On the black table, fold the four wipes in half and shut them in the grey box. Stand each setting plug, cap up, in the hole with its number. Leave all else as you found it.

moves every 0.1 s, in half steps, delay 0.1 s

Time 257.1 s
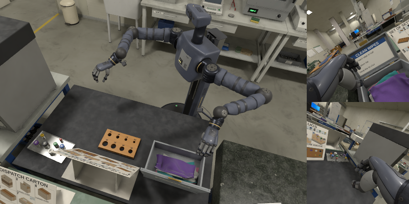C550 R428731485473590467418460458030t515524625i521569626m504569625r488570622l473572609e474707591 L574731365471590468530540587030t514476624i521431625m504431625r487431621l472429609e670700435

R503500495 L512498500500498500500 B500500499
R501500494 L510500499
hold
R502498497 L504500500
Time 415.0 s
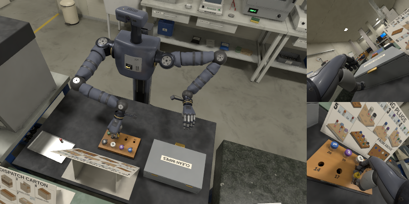C550 R459787414500600500455500411011t515533624i525559626m506559626r490543556l478542551e397725469 L567760419495570428504572569050t515485624i521421626m504421625r488420622l473418610e617690505

Rt503526489i496485494m499486493
Rt503529487i496484493m499485492
hold
hold
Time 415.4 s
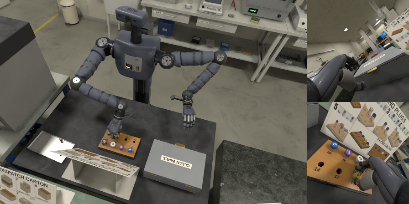C550 R459787414500600500455500411010t515534624i524559626m506558626r490543556l478542551e397725469 L567760419495570428504572569050t515485624i521421626m504421625r488420622l473418610e617689505

Rt502517494i498490497m500491496
Rt500503499i500498499m500498499
Rt500499500i500501500m500501500
Rt500498500i499502500m500502500
Rt500497500i499503500m500503500
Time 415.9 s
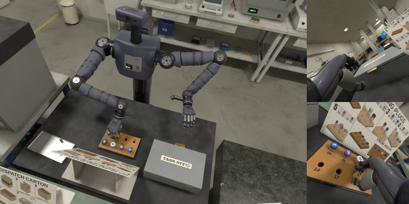C550 R459786414500600500455500411014t515532624i525561626m505560626r490543556l478542551e397725469 L567760419495569428504572569050t515485624i521421626m504421625r488420622l473418610e618690505

Rt500494500i500507500m500507500r500499501l500499501
Rt500494500i499508499m500508499r500499502l501498504
Rt500497500i499505499m501505499r500498506l500499503
Ri499501499r500499504l501498505
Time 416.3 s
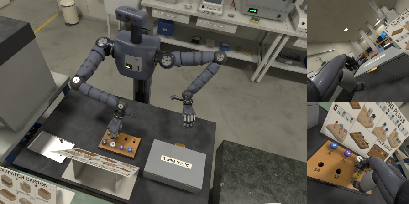C550 R459786415500600500455500411027t515526624i524568625m505568625r490542557l478541553e397725469 L567760419495569428504572569050t515485624i521421626m504421625r488420622l473418610e617690505

Ri500499500r500498506l500500503
Rr500499505l500500503
Rl500500502
Rr500500502
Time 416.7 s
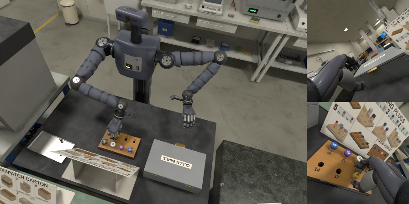C550 R459786415500600500455500411027t515526624i524568625m506568625r490540564l478540557e397725469 L567760419495569428504572569050t515485624i521421626m504421625r488420622l473418610e617690505

Rr500500501
Rl501500501
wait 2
R500504500l500499501
hold
R500502500
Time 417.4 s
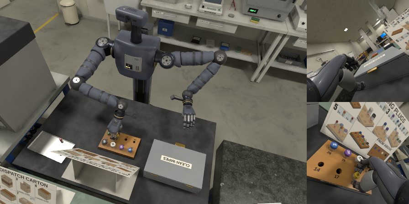C550 R459787415500600500455500411027t515526624i524568625m506568625r490540566l479539559e397725469 L567760419495569428504572569050t515485624i521421626m504421625r488420622l473418610e617690505

hold
hold
R500484500
R500466500
R495456501
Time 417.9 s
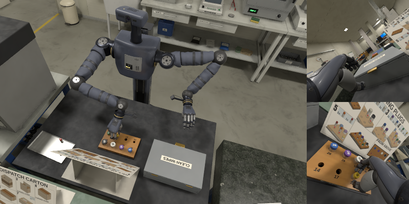C550 R459785414500600500455500411027t515526624i524568625m506568625r490540566l478539560e397724469 L567760419495569428504572569050t515485624i521421626m504421625r488420622l473418610e618690505

R486456504
R461460507
R434468510
R419482513e431492539
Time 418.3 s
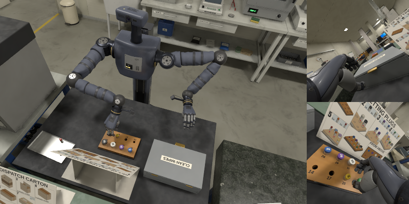C550 R453776416500600500455500411027t515526624i524568625m506568625r490540566l478539560e392719470 L567760419495569428504572569050t515485624i521421626m504421625r488420622l473418610e618690505

R417492512
R416496509
R414496505500502500500
R413496502t501505499i500498499m500497499r500500499l500500499
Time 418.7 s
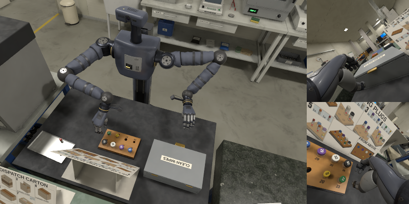C550 R435774418500600500455500411027t515526624i524568625m506568625r490540566l478539560e377717479 L567760419495569428504572569050t515485624i521421626m504421625r488420622l473418610e617690505

R412498500502504501500t500499500i500501500m499500500r500500501l501500500
R413498498t501506499i500497500m500497499r500500499l500500499
R415498494500502500500t501512497i499494499m500494498r500500497l501500497
R422498491500502500500t502517495i499491498m500492497
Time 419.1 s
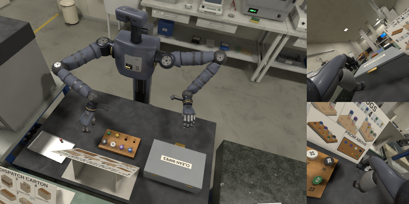C550 R415773418500600500453500412022t515530623i524566625m506566624r490540565l479539559e366715490 L567760419495569428504572569050t515485624i521421626m504421625r488420622l473418610e617690505

R428498488500504500500t499494502i500503501m500503502r500500501l500500501
R434500478l500500502
R438500468500504500500m500506502
R438500455l500500501
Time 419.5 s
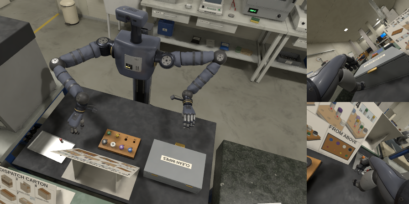C550 R400773414500600501451501413023t515529624i523567626m506567625r490540565l479539559e360714497 L567760419495569428504572569050t515485624i521421626m504421625r488420622l473418610e617690505

R439502441499504502500
R442504433
R445504428498504499500
R448504430
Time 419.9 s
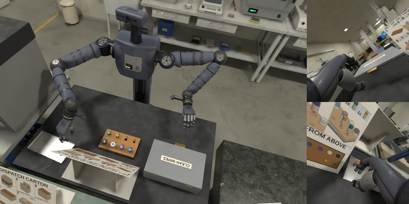C550 R386774401500600501449501414026t514526625i523568626m506567625r490540566l479539559e362714494 L567760419495569428504572569050t515485624i521421626m504421625r488420622l473418610e617690505

R452506435499502502500
R460508449
R469512461
R477520472
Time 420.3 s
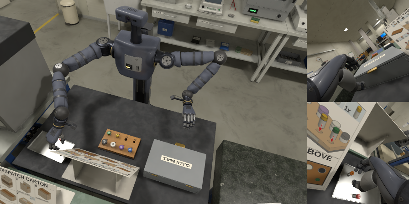C550 R377775388500600501447500415026t514526625i523568626m506567625r490540566l479539559e368715487 L567760419495569428504572569050t515485624i521421626m504421625r488420622l473418610e617690505

R485526482
R492524490
R498518496
R500518500
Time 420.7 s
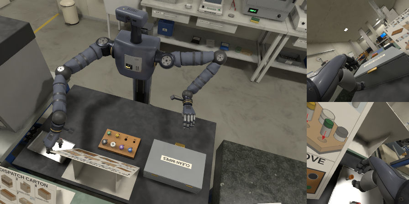C550 R374780384500600500447500415026t514526625i523568626m506567625r490540566l479539559e372718484 L567760419495569428504572569050t515485624i521421626m504421625r488420622l473418610e617690505

R502520501
R500520500
R500518500
R500514500
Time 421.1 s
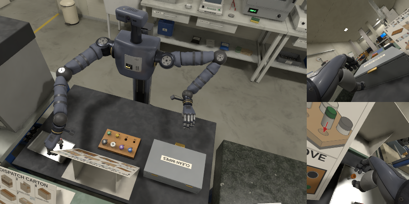C550 R374784384500600500447500415026t514526625i523568626m506567625r490540566l479539559e373720483 L567760419495569428504572569050t515485624i521421626m504421625r488420622l473418610e617690505

R500512500
R500508500
R500504500
R500502500
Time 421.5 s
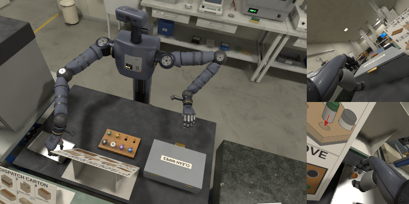C550 R374787384500600500448500415026t514526625i523568626m506567625r490540566l479539559e373721483 L567760419495569428504572569050t515485624i521421626m504421625r488420622l473418610e617690505

hold
hold
hold
R502504501
R504506500
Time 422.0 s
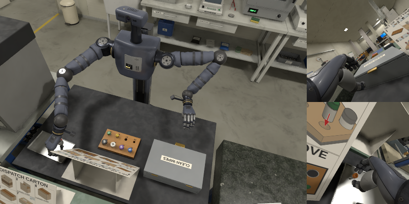C550 R374787384500600500447500415026t514526625i523568626m506567625r490540566l479539559e374721483 L567760419495569428504572569050t515485624i521421626m504421625r488420622l473418610e617690505

R503506499
R500502500
hold
Rt501506500i500495500m500496500
Rt501507500i500494500m500495500
